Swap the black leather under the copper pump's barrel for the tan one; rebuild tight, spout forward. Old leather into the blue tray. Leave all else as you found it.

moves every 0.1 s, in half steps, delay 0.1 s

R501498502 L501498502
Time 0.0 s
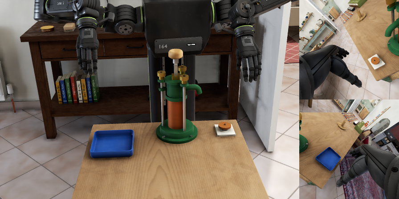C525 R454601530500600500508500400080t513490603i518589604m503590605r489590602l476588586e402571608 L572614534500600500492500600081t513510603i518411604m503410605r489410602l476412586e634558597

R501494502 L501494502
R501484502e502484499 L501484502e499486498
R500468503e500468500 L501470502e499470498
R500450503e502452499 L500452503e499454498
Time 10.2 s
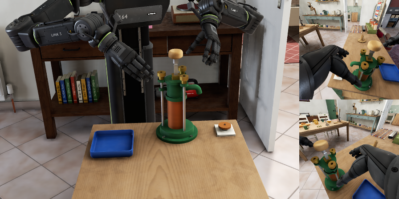C525 R493600517557577530546500411080t513490603i518589604m503590605r489590602l476588586e392581561 L536600540443577471454500589081t513510603i518411604m503410605r489410602l476412586e597594627

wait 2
Li499500500m500510501r500506501l500501500
Li497500500m500537490r500528499l501515506
Li496500500m501550470r501552479l504541500
Li496500500m502539461r502549457l506553479
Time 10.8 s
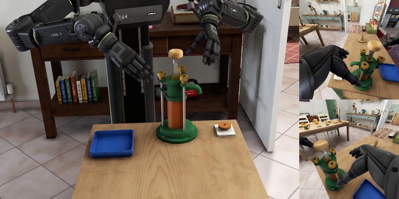C525 R493600517557576530546500411080t513490603i518589604m503590605r489590602l476588586e392581561 L536600540443577471454500589081t513510603i517411604m503424605r489419603l477416587e597594627

Lm502518470r501528459l504538462
Lm501504486r500507475l502516466
Lm500502494l500501481
Lm500500496r500500498
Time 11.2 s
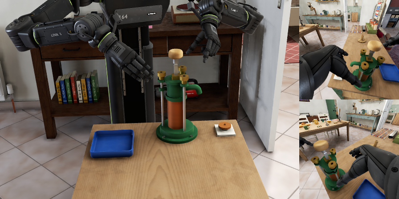C525 R493600517557576530546500411080t513490603i518589604m503590605r489590602l476588586e392581561 L536600540443577471454500589060t513511603i513412604m505463566r491467560l482468555e597594627

Lm500500497r501500498
Ri499500500m500490501r500495501l500499500
Ri497500500m500463490r500472498l501485506 Ll501500499
Ri496500500m501450470r501448478l504459500 Lr500499498
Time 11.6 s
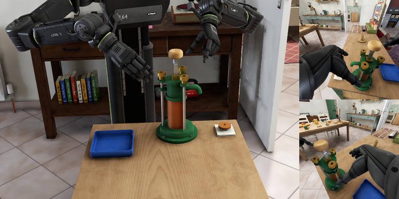C525 R493600517557576530546500411080t513490603i517589604m503584606r490587603l477587586e392581561 L536600540443577471454500589060t513511603i513412604m505463563r492467557l482467551e597594627

Ri496500500m502461461r502452460l506447479
Rm502482469r501473458l504462462
Rm501496486r500493476l501484465
Rm500498494l500500483
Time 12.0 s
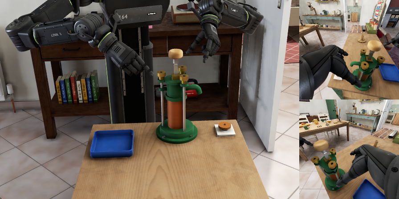C525 R493600517557576530546500411060t513490603i513588604m505537567r491534562l482532562e392581561 L536600540443577471454500589060t513511603i513412604m505463563r492466556l483467550e597594627

Rm500500496r500500498l501500496
R504502505t500505501i500495501m500500497r501500496l501500497 L494504499t500495501i500505501
R512512509t500510501 L484518495t500490501i500511501
R520520513t500512501i500491501 L474532490t500488501i500512501
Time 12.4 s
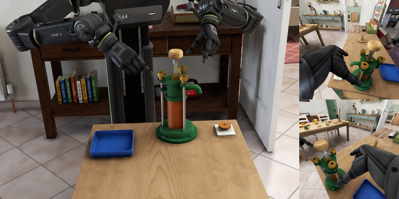C525 R493601517557576530546500411056t513492604i513584605m505537563r491534557l482533551e392581561 L535601540443577471454500589056t513508604i513416605m505463563r492466556l483467550e597594627

R524526514498500501500t500513500i500492499 L468540484t500487500i500508499
R527526515t500512500 L472534486t500488500i500508499
R527526515t500512500 L481522492t500488500i500510500
R523520513t500513500i500495499 Lt500487500i500512500
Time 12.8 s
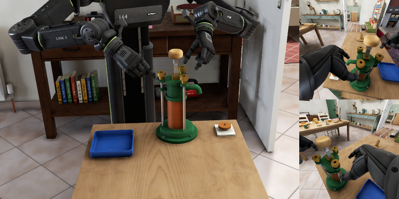C525 R497605519557577530546500411035t513507604i513573606m505537562r492534556l482532550e394584561 L531607537443577471454500589034t513493604i513429605m505463563r492466556l483467550e593598624

R513512510t500511500i500490500 Lt500489500i500512500
Rt500509500i500487500 Lt500491500i500511500
R501502504t500507500i500488500 L500498503t500493500i500505500
Rt500502500i500495500 Lt500497500i500504500
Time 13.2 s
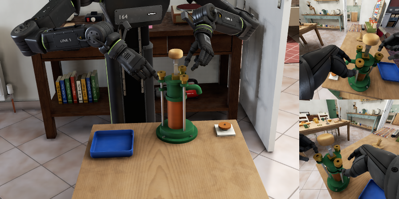C525 R499607520557577530546500411017t513520605i513563605m505537562r492534556l482532550e396585561 L530607537443577471454500589015t513480605i513443606m505463563r492466556l483467550e593599624

Rt500503500i500495500 Lt500499500
Rt500503499i500496499 Lt500493498i501510498m500500499r500500499
Rt501518495i502482495m500500498r500500498l500501499 Lt500499500i500501500m499500500
R500498503t500501500i500498500m500499500r499500500l500501500 Lm499500500
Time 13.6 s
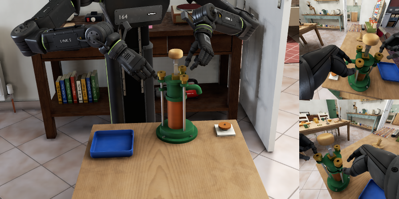C525 R499607520557577530546500411010t513524604i513556605m505537562r492534556l482532550e396585561 L530607537443577471454500589007t513475604i513449605m505463562r492466555l483467550e593599624

Rt501514496i502486496m500500499r500500499l500500499 Lm500500501
Rt499491502i498508502m500500501r500500501l500500501 Lt500501500
R500498503i499506502
hold
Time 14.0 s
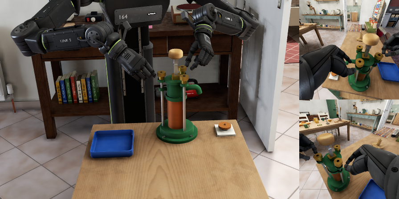C525 R499607520557577530546500411000t513531603i514548604m505536562r492534555l482533550e396585561 L530607537443577471454500589010t513477604i513446605m505463563r492466555l483467550e593599624

hold
R513498513i500501500 L485498494
R528498526499502498500 L468496482
R555498548 L444496460
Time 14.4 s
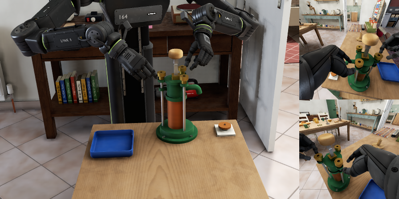C525 R500607521557577530546500411010t512523604i513555606m505537562r492534556l482533550e396586561 L529607536443577471454500589010t513477604i513446606m505463563r492466555l482467550e592599624

R568498559 L428498447
R566498540 L434498467
R545500506i501492499 L457500500t502494500
R496496462 L503500546e518500527
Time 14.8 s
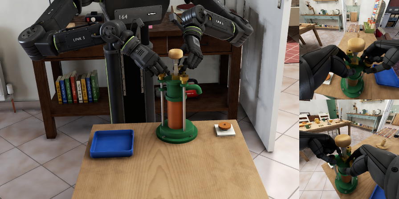C525 R510607528557577529545500411011t512523604i513556606m505537562r492534555l482533550e402589559 L520607529443577471454500589012t512478604i513444606m505463563r492466555l483467550e584602614

R454500440 L539504566498500501500t500499500m500500499e549492563
R424498445 L566502560i500506499e564480577
R422496467t498503500i500501500 L574500537r500500501
R453496508t496511498 L544498499i500514498
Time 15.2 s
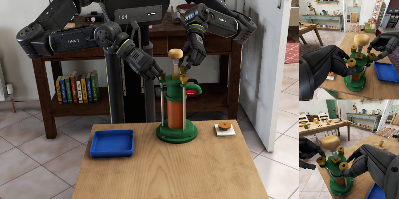C525 R502607519558576529545500411014t513519605i513554605m505537562r492534555l482533550e398586560 L527607538443576470454500589012t513476604i512441606m505463562r492466555l482467550e592600623

R498498547t499506499 L501498459i500506498
R546500563t500502500 L452500438i500501500
R575500558 L425500442i500498500
R574498534t500499500 L426498473
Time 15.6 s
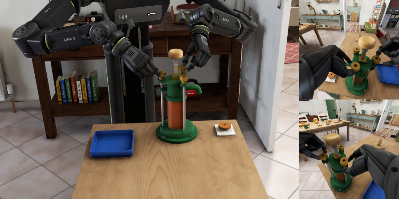C525 R503607525558577528545499411013t513524604i511563606m505537562r492534555l482533550e397587561 L525607532443576471454500589016t507483605i513446605m505463562r492466556l482467550e590600620

R551502501i502487499 L452502507t506490499i500499500
R499498460 L504498548t503494499
R454498440i500499500e479476499 L541502569t501498500e549490563
R426498446 L569502560t499500500i500503500e566476575
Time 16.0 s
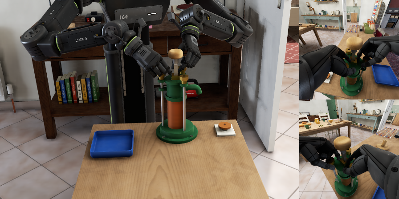C525 R509607523557576530546500411012t515520605i513553605m505537562r492534555l482533550e403588558 L521607534443576470454501589011t514475604i513440606m505463562r492466556l482467550e586603617

R422496467i500502500 L575500535
R453496508t496511499 L543498497i500513498
R498498547 L501498459
R546500563t500502500 L454498440i500501499
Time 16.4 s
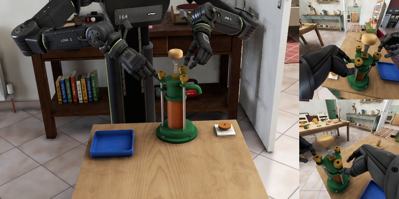C525 R500607522558577529545499411009t512524605i513555605m505537562r492534555l482533550e396586561 L529607536443576470454500589009t512476604i513446605m505463562r492466556l482467550e592599622

R575500558 L425500442i500499500
R576500533t500499500 L426498473
R553502500i502487499 L451502505t507490500
R498498458 L501498547t503494500
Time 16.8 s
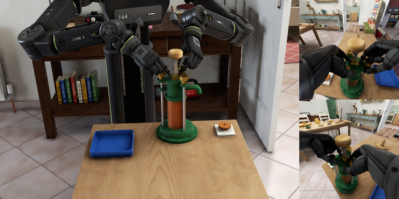C525 R511607527557577529545500411010t512524604i513556605m505537562r492534555l482533550e404589558 L519607529443577470454500589011t512478604i513445605m505463562r492466556l482467550e584602613

R453498443i500498500 L544500570t501498500
R425496449i499501500 L570500562e564478577
R422496467i499501500 L577500537t499501500
R455496507t496511498 L543500497i499513499
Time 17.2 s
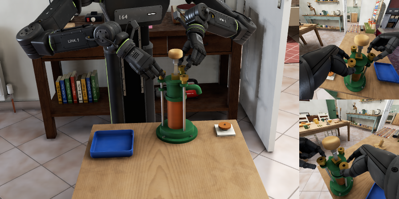C525 R502607519558576529546499411013t513519605i513554605m505537562r492534555l482533550e398586560 L527607538443576470454500589011t513476605i513441606m505463562r492466556l482467550e592600623

R499498544i500501500 L501498459i500506499
R546500563t500501500 L452498438i500501500
R574500559 L425498442
R574498534e557512476 L426498473t503498500
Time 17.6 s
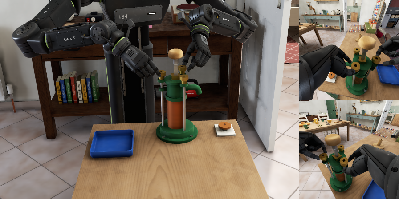C525 R503606525558577528545499411013t512524604i511563606m505537562r492534555l482533550e397587561 L526606532443576471454500589016t507483605i513446605m505463562r492466556l482467550e590600620

R551500501i502487499 L452502507t506489499
R499498460 L504498548
R455498441i500498500 L544500570t501498500e552490564
R427498448i500501500 L572500561t500501500
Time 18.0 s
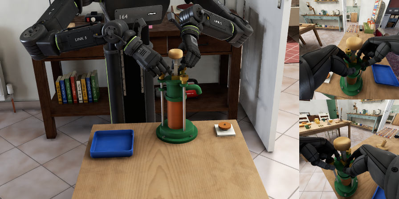C525 R510607524557577529546500411009t513523605i513554605m505536562r492534555l482533550e404588558 L520606533443576470454500589009t513475604i513444605m505463562r492466556l482467550e584602614

R422496467 L575500535t499501500
R453496508t495511498 L543498497i500513498
R497498545 L501498459
R546500563t500502499 L452498438i500501500
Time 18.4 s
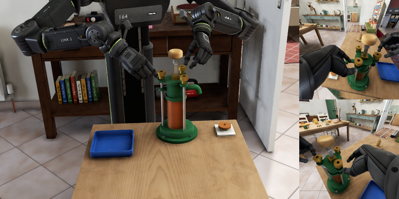C525 R500606520558577529545499411010t512523604i513555605m505537562r492534555l482533550e396585560 L529606537443576470454500589009t513476604i513445605m505463562r492466556l482467550e593599624

R575500558t501500500 L425500442
R574500534 L426498473
R551502501i502487499 L452502507t507490500
R498498458 L501498547t503494500
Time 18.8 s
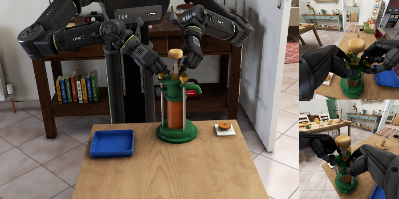C525 R510607528557577529545500411010t513524604i513557606m505537562r492533555l482533550e402588559 L519606529443577470454500589012t511479605i513445605m505463562r492466556l482467550e584602613

R455498441i500498500 L544498570t501498500e552488564
R427496448i500501500 L572498561
R422496467t497503499 L577500537t499501500
R453496508t495511498 L543500497i499513498
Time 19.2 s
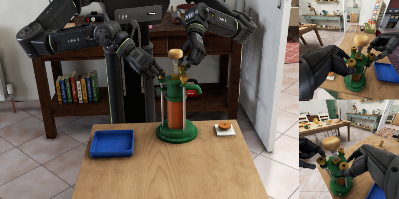C525 R503607520557577529546500411017t515516605i513554605m505537562r492534555l482533550e401587559 L526606537443576470454501589013t513476605i513436607m505463562r492466556l482467550e589601620

R499498544t498505499 L501500459i500506499
R546500563t500501500e521510491 L452498438i500501500
R575500558 L425498442
R574498534 L426498473
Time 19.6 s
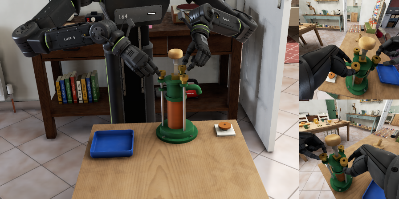C525 R503606525558577528545499411013t512524604i511563606m505537562r492534555l482533550e397586561 L526606532443576471454500589016t507483605i513446605m505463562r492466556l482467550e590600620

R551502501i502488499 L452502507t506490499
R499498460i500493499 L503500546
R456498443i500498500 L544498567t501498500e550488562
R430496455 L568498551t499500500
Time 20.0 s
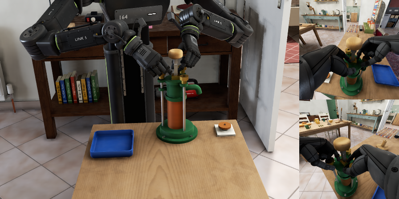C525 R510607524557577529546500411009t513523604i513554605m505537562r492534555l482533550e404588557 L520606533443577470454500589010t513476604i513444606m505463562r492466556l482467550e584603614

R427496478i500501500 L571500523
R448496495t495511499 L550498506i500513498
Rt498506499
Rt500501500 Li500501500
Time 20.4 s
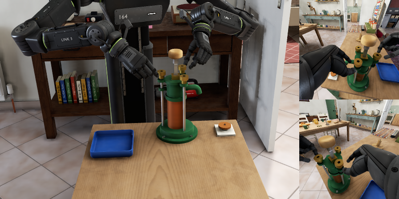C525 R499606520558577529545499411009t512524605i513555605m505537562r492534555l482533550e396585561 L530606537443576470454500589009t512476604i513446605m505463562r492466556l482467550e593599624

hold
hold
hold
R513500513 L486500495
R527502525 L471500482
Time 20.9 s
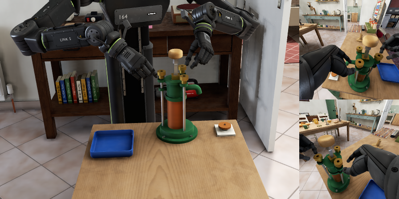C525 R499606520558577529546499411009t513524605i513555605m505537562r492534555l482533550e396585561 L530606537443576470454500589009t512476604i513445606m505463562r492466556l482467550e593599624

R552502548 L445500459
R568502559 L430500445
R566498540 L434498467
R545500506i501492499 L456498501t504493500
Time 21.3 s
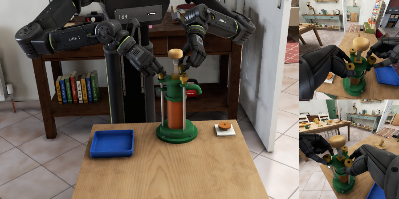C525 R507607527557577529545500411012t513524605i512561606m505537562r492534555l482533550e400587559 L522606530443577471454500589015t510482605i513445606m505463562r492466556l482467550e587601616

R496496462 L504498545t502496500
R455500441i500499500 L544498567t501499500e550488562
R426498446 L574500559
R422496467 L575500535
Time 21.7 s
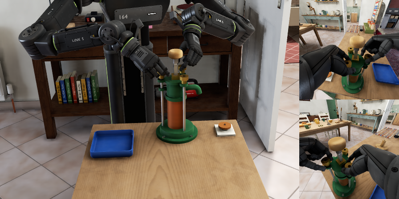C525 R507607522557576530546500411017t517516606i513555605m505537562r492534555l482533550e403588558 L522606535443576470454501589014t513476605i513435607m505463562r492466556l482467550e586602617

R453496508t495511498 L543500497i500513498
R497498545 L501498459i500506499
R546500563t500501500e521510491 L452498438i500501500
R575500558 L425498442
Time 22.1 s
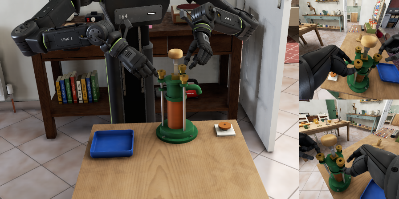C525 R501606523558577529545499411009t512524604i513555605m505537562r492534555l482533550e396586561 L528606535443576470454500589009t513476605i513446605m505463562r492466556l482467550e592599623

R573500532 L426498473i500499500
R550504499t500495500i501493499 L452502507t504491499
R498498458t500493500i500503499 L502500549t501496499e518500527
R456498443t500493500i500506500 L544498570t500499500
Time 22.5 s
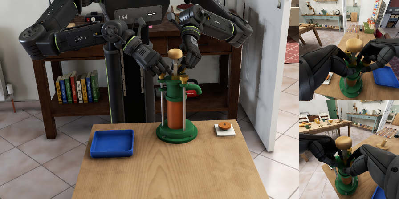C525 R510607525557577529546500411014t513520605i513557605m505537562r492534555l482533550e404588557 L519606531443577470454500589010t513476605i513444606m505463562r492466556l482467550e584602614

R431498457 L572498561
R430498481 L575500535
R453498498 L543500497i500512498
R475498504 L501500459
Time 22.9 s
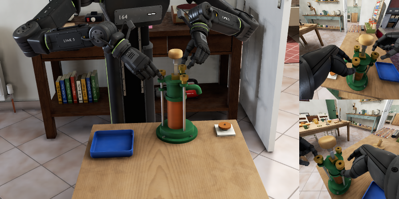C525 R501607520558577529545499411021t513515605i513562605m505537562r492534555l482533550e398586559 L528606538443576470454500589010t513476605i513443606m505463562r492466556l482467550e592600623

L452500438i500501500
L424500440
L426498473
L451500505t504494499i500496500e473508475
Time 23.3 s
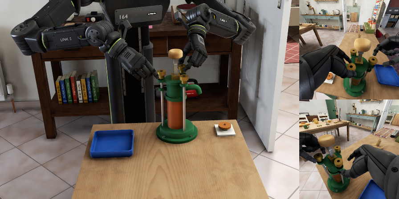C525 R499607520557577529546499411021t513516605i513562605m505537562r492534555l482533550e396585561 L520606529443576470454500589013t512480605i513445605m505463562r492466556l482467550e584602613

L501500544t501503499i499492500
L545498569t500506500i500493500
L569498553
R502498506 L570498522500502500500t500503500
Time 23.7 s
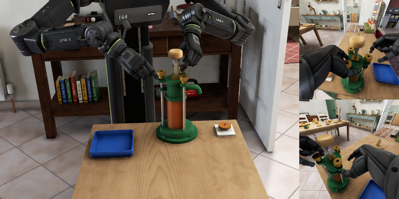C525 R499607520558576529546499411021t513516605i513562605m505537562r492534555l482533550e396585561 L522606536443576470453500589020t513482605i513435606m505463562r492466556l482467550e587602617

R510500510500504500500 L538500493500514500500i500504500
R519502515500508500500 L506502478500526500500i500502500
R527502519500512500500 L483502478500536500500
R529500518500514500500 L475500484500542500500
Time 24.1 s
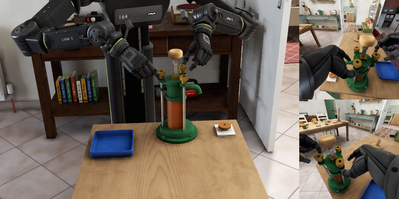C525 R502607522558577527542500409021t513516605i513562605m505537562r492534555l482533550e397586560 L527607535440577477464500593021t513484605i513437606m505463562r492466556l482467550e592598622

R524498514500514500500 L479498489500542500500
R517498512500514500500 L484496492500538500500
R508498507 L491496495498526501500
hold
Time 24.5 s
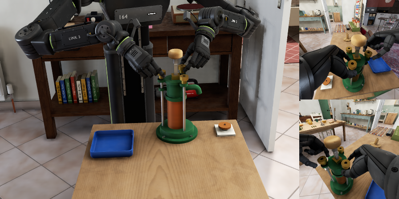C525 R505607523560577523536500407021t513516605i513562605m505537562r492534555l482533550e399588560 L525607533437577489484500599021t513484604i513437606m505463562r492466556l482467550e593596619

L497498502
Rt500504500i500497500 L500500503500500500500t500497500i500504500
Rt500506500i500495500 L500500503t500492500i500506500
Rt500506500i500495500 Lt500490500i500506500
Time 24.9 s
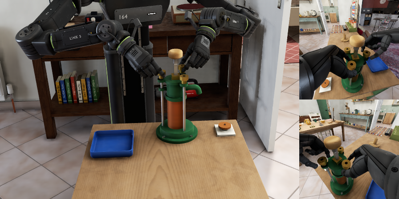C525 R505607523560577522535500406017t513518605i513560605m505537562r492534555l482533550e400588560 L524606533436576491487500599017t513481605i513440606m505463562r492466556l482467550e593595619

Rt500505500i500495500 Lt500495500i500507500
Rt500505500i500495500 Lt500498499i500505499
Rt500501499i500498499 Lt501490497i502513496m500500499r500500498l500500499
Rt500509497i501491497m500500499r500500499l500500499 Lt502482494i503519493m500500497l500500498
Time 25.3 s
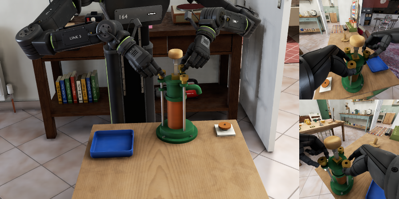C525 R505607523560577522535500406012t513522605i513557606m505537562r492534555l482533550e400588560 L524606533436576491487500599013t513479605i513443606m505463562r492466556l482467550e593595619

Rt501516495i502484495m500500497r500500497l501500498 L500498503t502478493i503520493r500500497
Rt502521493i503480493 Lt502478493m500500497l501500498
R500498503m500500497l501500498 Lm500500497r500500498l501500498
R500498503500498500500m500500497r500500498l500500498 L500498503500498500500r500500498
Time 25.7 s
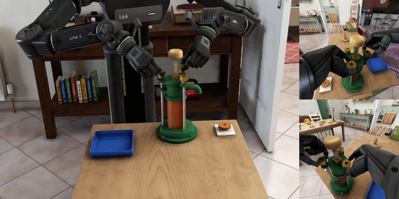C525 R505607523560577522535500406010t513523604i513555605m505537559r492533553l482533548e400588560 L524607533436576491487500599011t513478604i513445605m505463558r492466553l483467547e593595619

R501498502500484500500r500500498 L498500504502486499500m500500497r500500498l500500498
R502498499500470500500m500500497r500500498l500500498 L498500507502470499500
R502498496500458500500r500500498 L498500507500458500500m500500498r500500498l500500498e489516499
R502498496500454500500 L498498507500452500500m500500498r500500498
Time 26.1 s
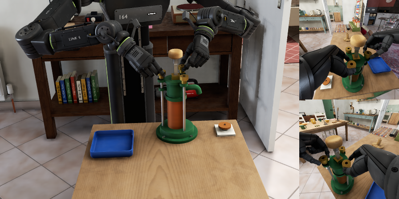C525 R505607523558577528544500410010t513523604i513555605m506537556r492533551l482533546e400587559 L524607533438577486477500597011t513477604i513445605m505463555r492467551l483467546e592596619

R502498496500452500500m500500498r500500498l500501498 L498498507500452500500
R503496498499454498500e523488484 L498496507500454500500
R502492499499466498500 L496492505499466498500t501480493i503520493m500499499r499499499l500499499
R501486502m500501498r500501499l500501498 L498486504e495494486
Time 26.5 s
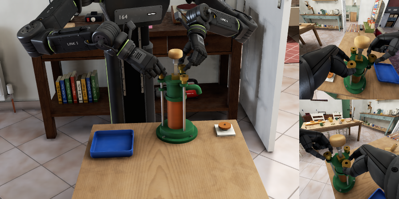C525 R505607523547576544568500427010t513523604i513555605m506537554r492533549l482534544e403584556 L524606534444577468451500587011t513477604i512445605m505463554r492466549l483467544e588600617

R500472503 L498474504e509472483
R500462503 L500464503e520456480
R500468503 L500468503r500499499l500499499e518464484
Rr499501499
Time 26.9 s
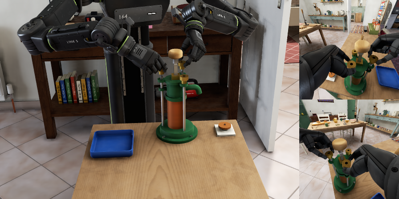C525 R506603523546577545570500429010t513523604i513555605m506538552r492534548l482535543e404583556 L524603534446577466448501585011t513477604i512445605m505462553r491466548l482466544e589597615

R498492501
hold
hold
R500498503
R493498508500506500500 L516498505498498501500e513488510
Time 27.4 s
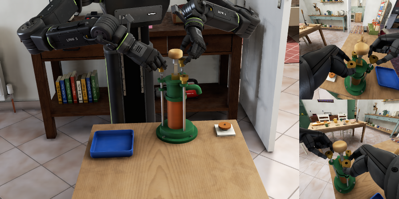C525 R505601523546577545570500429010t513523604i513555605m506538552r491535547l482535543e404582555 L524601534446577467448500585011t513477604i512445605m505462553r492465548l482465543e590594614

R482498516500516500500 L543498507498494501500e532472526
R470498526498528501500 L574502511498488501500e547466547
R457498536498538501500 L599510514499482498500e549472563
R450498543500542500500 L599536514499480498500e539488571
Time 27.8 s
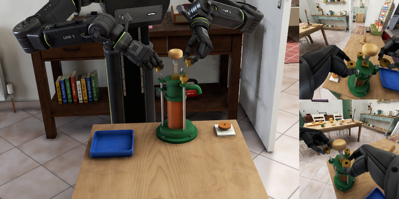C525 R501601526551577538560500420010t513523604i513555605m506538552r491535547l482535543e397581558 L534602535447576463443501582011t513477604i512445605m505462553r492465548l482465543e597590621

R445500547500546500500 L577572511499480498500e519516564
R449506545500546500500 L545604506499484498500e495544549
R454520538500548500500 L520624503499486498500e478560534
R463540531500548500500 L504632499499488498500e470564523
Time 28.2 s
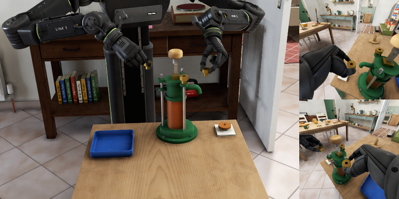C525 R493602532559577523537499407010t513523604i513555605m506538552r491535547l482535543e386580565 L544616535452577458435502576011t513477604i512445605m505462553r492465548l482465543e598595630

R476566524500548500500 L497634500499488498500e463562518
R488590517500548500500 L494634499499490498500e461560515
R497608512500548500500 L492634499499492498500e456560511
R502622509500550500500 L490626497499494498500e458554507
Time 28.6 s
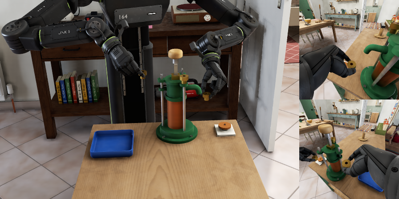C525 R490615534563577506510499401010t513523604i513555605m506538552r491535547l482535543e386589570 L544638535455577455431502573011t513477604i512445605m505462553r492465548l482465543e592604633

R505628506500550500500 L490612497
R506634505498546501500 L493588498
R509638505498536501500 L494562499
R511634504498526501500e543572540 L497536500
